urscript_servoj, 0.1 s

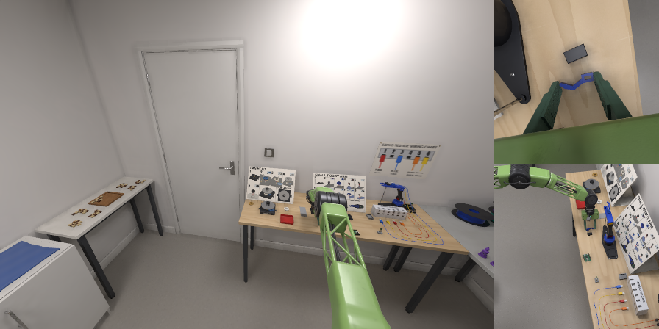R joints 3 81 43 159 -57 100, 1152 -141 8, -1 -31 -95, -100 3 0, 56. Torso joints 816. Base. Camera 31 211 970, 89 16 -42, 18 -98 0
servoj([0.0606, 1.4154, 0.7477, 2.7686, -1.0033, 1.7440])
rq_move(117)
set_torso([0.816])
set_base([0.000, 0.000, 0.0000])

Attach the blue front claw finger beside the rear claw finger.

servoj([0.0606, 1.4106, 0.7518, 2.7686, -1.0037, 1.7438])
rq_move(140)
set_base([0.000, 0.000, 0.0002])
